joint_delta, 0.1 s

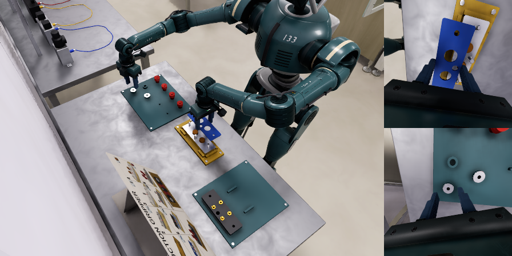R joints 57 49 -51 64 -114 92 -11, 538 -431 63, 0 0 -100, -32 95 0, 43. L joints 92 9 -108 92 -89 72 -8, 414 -26 80, 0 -1 -100, 100 -2 0, 55. Torso joints 451. Base. Camera 911 584 1035, -36 -51 -78, -82 58 0

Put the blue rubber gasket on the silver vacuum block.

R500500500500500500500500 L498503500493501500491490 B500500500
